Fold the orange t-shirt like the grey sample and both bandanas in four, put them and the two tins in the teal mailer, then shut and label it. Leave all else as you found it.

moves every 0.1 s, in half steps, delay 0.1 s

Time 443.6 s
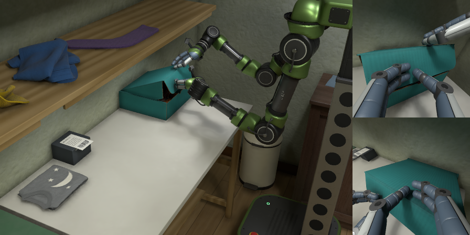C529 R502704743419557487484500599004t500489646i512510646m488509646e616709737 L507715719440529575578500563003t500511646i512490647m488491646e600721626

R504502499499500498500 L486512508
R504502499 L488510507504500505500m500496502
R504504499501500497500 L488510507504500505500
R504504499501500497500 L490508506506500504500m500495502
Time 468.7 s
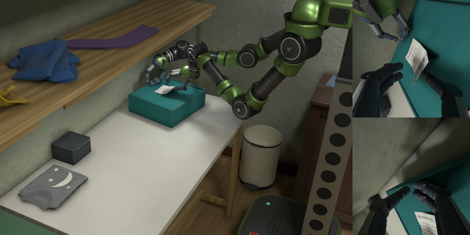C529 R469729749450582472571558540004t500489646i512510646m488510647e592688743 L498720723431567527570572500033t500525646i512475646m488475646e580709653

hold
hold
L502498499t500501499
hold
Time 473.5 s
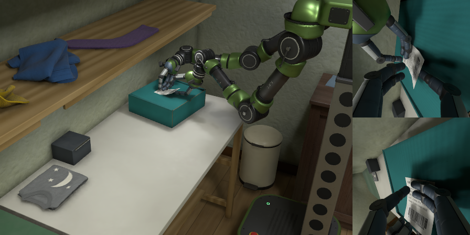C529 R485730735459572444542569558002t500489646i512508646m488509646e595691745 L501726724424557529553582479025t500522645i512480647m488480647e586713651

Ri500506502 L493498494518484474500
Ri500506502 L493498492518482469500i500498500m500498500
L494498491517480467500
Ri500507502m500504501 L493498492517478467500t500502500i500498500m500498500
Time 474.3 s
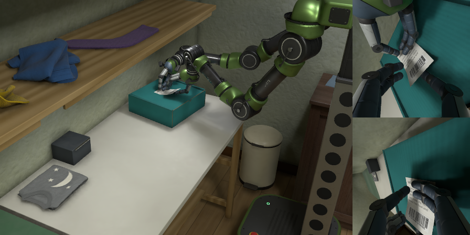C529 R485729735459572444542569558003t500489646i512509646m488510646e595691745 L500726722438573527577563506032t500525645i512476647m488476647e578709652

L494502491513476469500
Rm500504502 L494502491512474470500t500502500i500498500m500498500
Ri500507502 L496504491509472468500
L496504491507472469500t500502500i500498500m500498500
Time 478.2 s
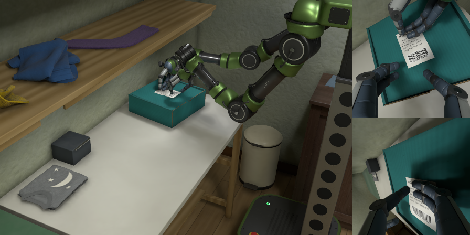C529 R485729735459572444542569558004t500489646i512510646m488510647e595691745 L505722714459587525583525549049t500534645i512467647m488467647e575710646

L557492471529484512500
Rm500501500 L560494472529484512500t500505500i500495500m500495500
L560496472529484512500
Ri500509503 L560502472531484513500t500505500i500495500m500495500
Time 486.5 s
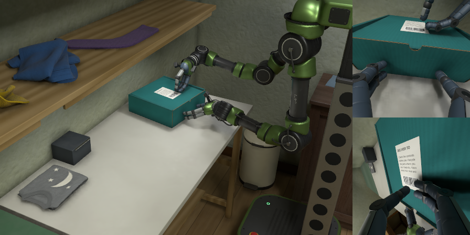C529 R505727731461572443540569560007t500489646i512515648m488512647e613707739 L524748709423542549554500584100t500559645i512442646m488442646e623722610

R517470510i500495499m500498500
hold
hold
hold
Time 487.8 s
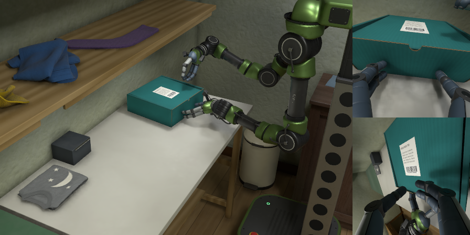C529 R515715738456571445544571555019t500481646i512517647m488517647e620711740 L522748712422542547551500586100t500559645i512442646m488442646e621722612

R554482517499516503500t500494500i500506500m500505500 L488498524500494500500
R558486516499518503500t500497500i500503500 L488498524500494500500
R560488515496518501500t500494500i500506500m500506500 L488498524500494500500
R560490515497518503500t500497500i500503500m500503500 L489498526500494500500
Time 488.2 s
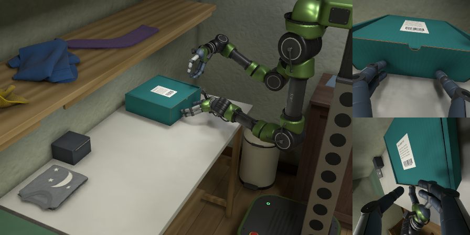C529 R523713742450570449548572551029t500476646i512522647m488522647e628715738 L520748716421542544548500588100t500559645i512442646m488442646e618722614

R560490517497518503500t500494500i500506500m500506500 L487500527500494500500
R560490517497518503500t500497500i500503500m500503500 L487498527500494500500
R560488517499518503500t500494500i500506500m500506500 L487498527500494500500
R560488515499518503500t500497500i500503500m500503500 L486500525500494500500
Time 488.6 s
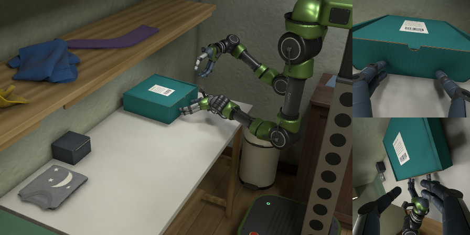C529 R533711745443568453552573544040t500471646i512528647m488528647e638718734 L518748720419542541545500589101t500559645i512441646m488442646e614722618

R560488515499518503500t500494500i500506500m500506500 L486498525500494500500t500499501i500501501
R560488515496518501500t500497500i500503500m500503500 L488498524500494500500
R560490515496518501500t500494500i500507500m500507500 L491498521500494500500
R560490515497518503500t500497500i500503500m500503500 L490498519i500502500
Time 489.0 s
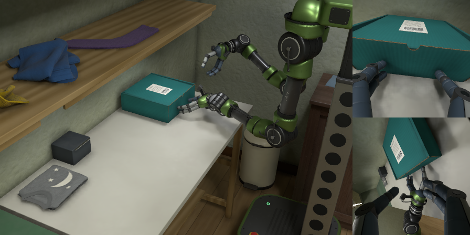C529 R542709748438567459555575538050t500466646i512533647m488533647e647721729 L516747724418542538542500591100t500559646i512441647m488442646e611722621

R560490515499518503500t500494500i500507500m500507500 L493500514500496500500t500501500i500501500m500501500
R560488515499518503500t500497500i500503500m500503500 L494500511t500497500i500502500m500504501
R560488515499518503500t500494500i500507500m500507500 Lt500493500i500505501m500507501
R555488515497518503500 L499500503
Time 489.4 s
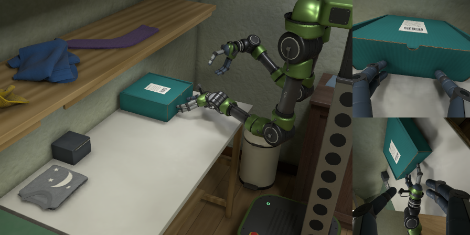C529 R551708751433565464557576532061t500461646i512538647m488538647e655722723 L514748727417542537540500592099t500558646i512442647m488443647e609722624

R540492510 Lt500496500i500504500m500502500
L500498500t500501500i500502500m500499500
Lt500507499i500497499m500494499
Li500496499
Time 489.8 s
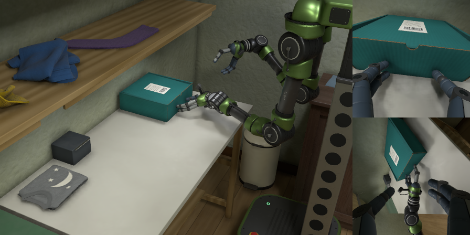C529 R558706753430564469558577526069t500457646i512543647m488543647e660722719 L514748727417542536540500592090t500553646i512446647m488447647e609722624

Li500495499
hold
Li500499500
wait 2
L504498499
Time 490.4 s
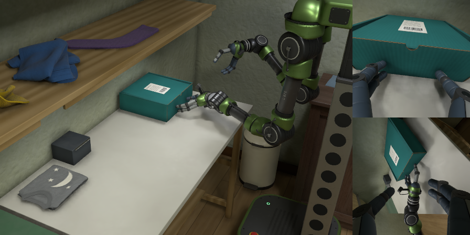C529 R558706753430564469558577526069t500456646i512543647m488543647e660722719 L514748727417542536540500592100t500559645i512441646m488442646e608722624

hold
hold
L501498497
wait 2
L512496491
L522494485
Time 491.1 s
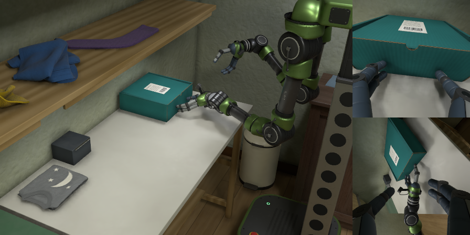C529 R558706753430564469558577526069t500456646i512543647m488543647e660722719 L514747727417542536540500592100t500559645i512441646m488442646e609722624

L529490476
L531484470t500501500m500499500
L529476460
L530470451t500502500i500499500m500498500
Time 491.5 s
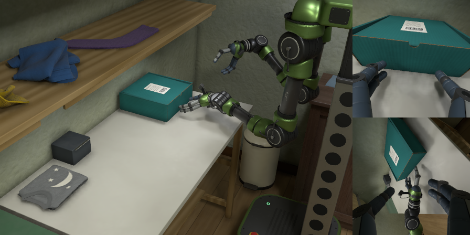C529 R558706753430564469558577526069t500456646i512543647m488543647e660722719 L518746724417542536540500592100t500559645i512441646m488442646e612722620

L528462441t500501500
L526456436t500502500i500498500m500498500
L527452431t500501500
L527452431t500502500i500498500m500498500
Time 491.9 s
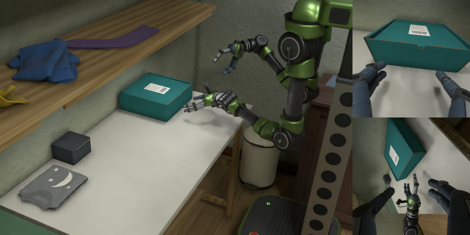C529 R558706753430564469558577526069t500456646i512543647m488543647e660722719 L523741715417542536540500592103t500561645i512441646m488440646e618722613

L527452431t500501500
L527452431t500502500i500498500m500498500
L527452431t500501500
L528452431t500501500i500498500
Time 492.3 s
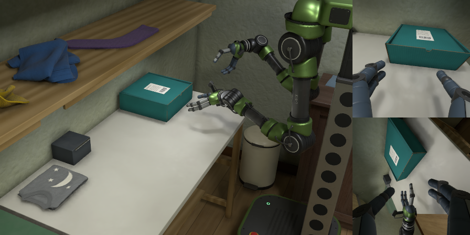C529 R558706753430564469558577526069t500456646i512543647m488543647e660722719 L527733704417542537540500592107t500563645i512439646m488439647e625721606

L528450431t500501500i500499500m500499500
L526454436
L518466454
hold
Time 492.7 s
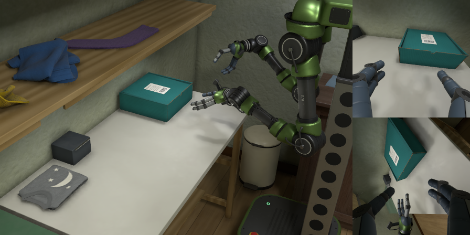C529 R558706753430564469558577526069t500456646i512543647m488543647e660722719 L532725693417542537540500591110t500564645i512437647m488437647e634718600

L504492490
hold
hold
hold
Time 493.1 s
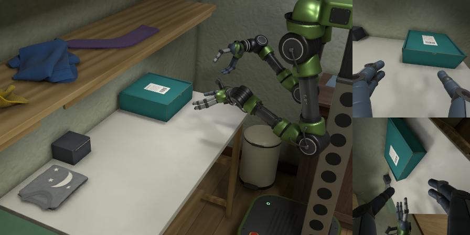C529 R558706753430564469559577526069t500456646i512543647m488543647e660722719 L533723690417542536540500592110t500564645i512437647m488437647e636717599

hold
hold
hold
hold
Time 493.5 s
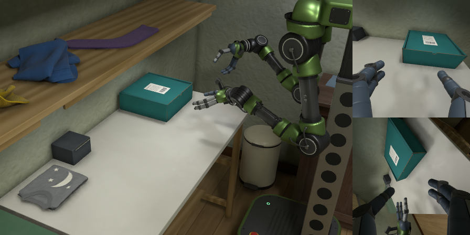C529 R558706753430564469559577526069t500456646i512543647m488543647e660722719 L533723690417542536540500592110t500564645i512437647m488437647e636717599

hold
hold
hold
hold
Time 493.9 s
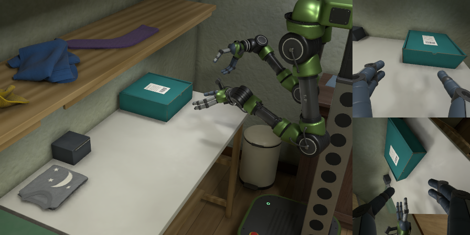C529 R558706753430564469559577526069t500456646i512543647m488543647e660722719 L533723690417542536540500592110t500564645i512437647m488437647e636717599

done
